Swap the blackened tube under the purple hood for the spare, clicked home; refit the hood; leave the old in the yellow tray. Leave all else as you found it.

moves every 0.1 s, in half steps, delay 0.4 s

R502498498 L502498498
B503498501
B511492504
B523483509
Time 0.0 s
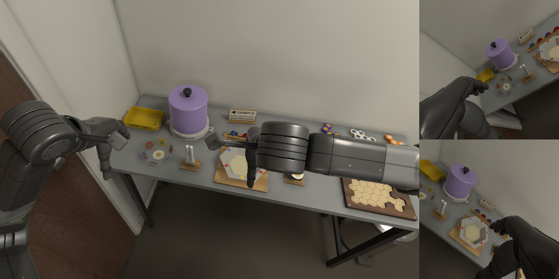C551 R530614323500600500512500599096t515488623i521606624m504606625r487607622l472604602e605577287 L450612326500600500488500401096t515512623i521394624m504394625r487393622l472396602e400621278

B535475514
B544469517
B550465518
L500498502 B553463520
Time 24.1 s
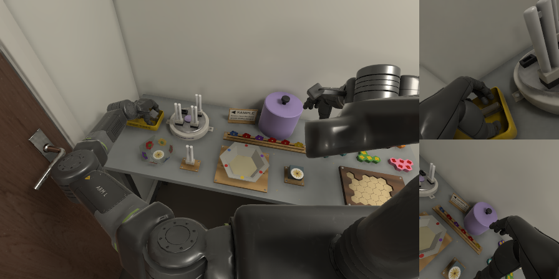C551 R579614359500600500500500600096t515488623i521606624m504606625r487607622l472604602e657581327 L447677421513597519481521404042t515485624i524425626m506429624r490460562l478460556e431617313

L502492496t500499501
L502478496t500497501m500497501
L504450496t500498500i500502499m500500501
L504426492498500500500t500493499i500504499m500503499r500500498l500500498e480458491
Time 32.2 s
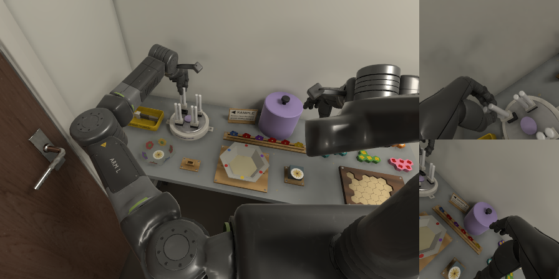C551 R579614359500600500500500600096t515488623i521606624m504606625r487607622l472604602e657580327 L480644426500600500480500402007t515465624i524444626m506443625r490457556l478458551e444599330

hold
hold
L502496496
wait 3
L502502500500494500500t503486496
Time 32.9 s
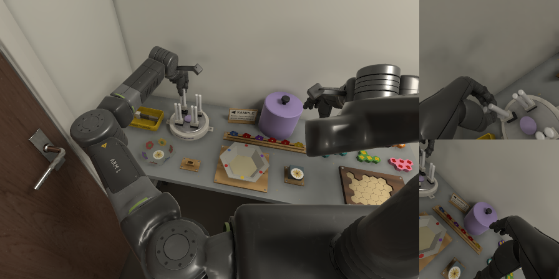C551 R579614359500600500500500600096t515488623i521606624m504606625r487607622l472604602e657581327 L479645426500600500480500402007t515465624i524444626m506443625r490457556l478458551e443600329

L502506502500486500500
L502506500
L502504498
L502504498
L500504498
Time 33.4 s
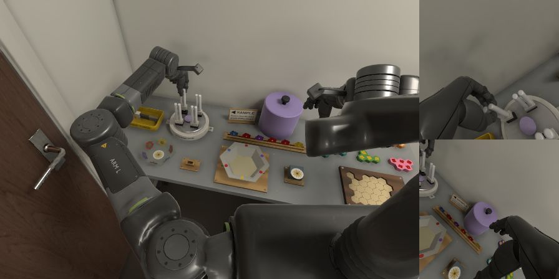C551 R579614359500600500500500600096t515488623i521606624m504606625r487607622l472604602e657581327 L480645426500600500482500402007t515465624i524444626m506443625r490457556l478458551e443600329

L500504498
L500506498
hold
hold
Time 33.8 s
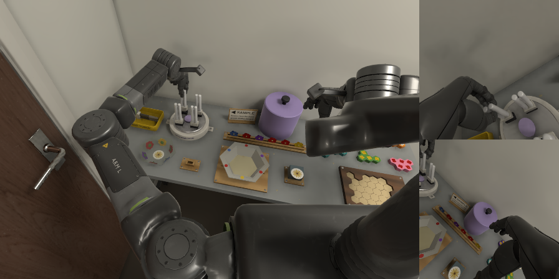C551 R579614359500600500500500600096t515488623i521606624m504606625r487607622l472604602e657581327 L480647426500600500486500401007t515465625i524443626m506443625r490457556l478458551e444601330

hold
L498500496t503483494i497510496m500507497l500500501
L496504496t504472487i496516493m499512494r500500501
L496510496t506464481i496520491m499516491
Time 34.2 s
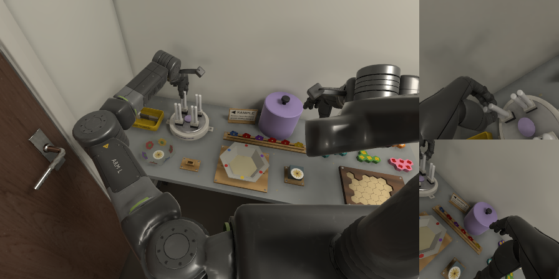C551 R579614359500600500500500600096t515488623i521606624m504606625r487607622l472604602e657581327 L480648426500600500486500401007t515465625i524443626m506443625r490457556l478458551e444601330

L500514496t506464481
L500520496r500500499
L500526498m499515492
L498532498t506464482l500500499
L498538498
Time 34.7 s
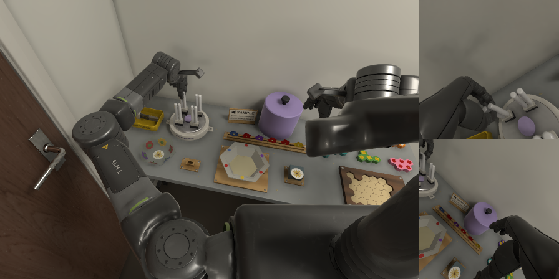C551 R579614359500600500500500600096t515488623i521606624m504606625r487607622l472604602e657581327 L479649426500600501486501401005t515463624i517443625m506443624r490457557l478458551e444602329

hold
hold
hold
L498526498
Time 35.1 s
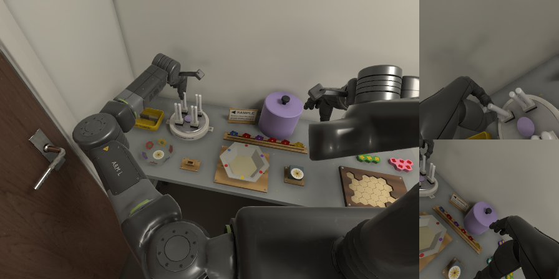C551 R579614358500600500500500600096t515488623i521606624m504606625r487607622l472604602e657581327 L480650426501600502486502401005t515464624i517444625m507444624r490457556l478458551e444603329

L498516498
L498506498e500492502
L498498498
L498494498
L500492498
L500490498
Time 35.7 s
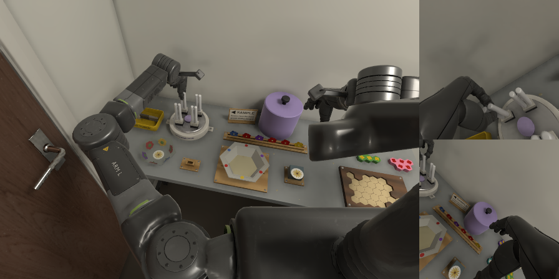C551 R579614358500600500500500600096t515488623i521606624m504606625r487607622l472604602e657581327 L479649426501600502486502401005t515464624i517444625m507444624r490457556l478458551e444603329

Lt504463481
hold
hold
L500498498
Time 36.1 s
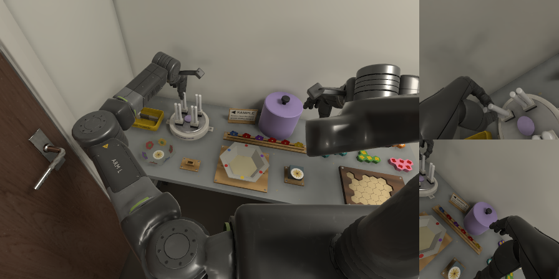C551 R579614359500600500500500600096t515488623i521606624m504606625r487607622l472604602e657581327 L479649426500600500486500401005t515465624i517444625m507444624r490457556l478458551e444601329

L500506498
L500518498
L500528498
L498538498
L498546498
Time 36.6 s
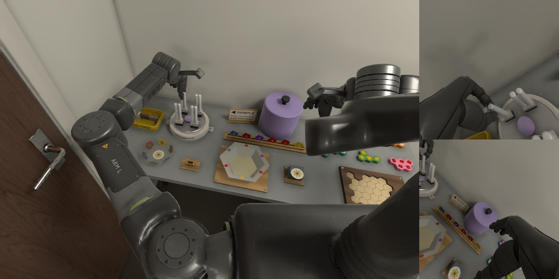C551 R579614359500600500500500600096t515488623i521606624m504606625r487607622l472604602e657580327 L479649426500600501486501401005t515465624i517444625m507444624r490457556l478458551e443601329

L498552498
L498556498
L498556498
hold
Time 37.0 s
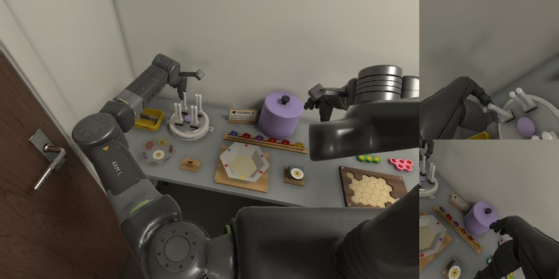C551 R579614358500600500500500600096t515488623i521606624m504606625r487607622l472604602e657580327 L479650426501600503486503401005t515465624i517445625m507444623r490457556l478458551e444602329

hold
hold
L498536496
L498518496
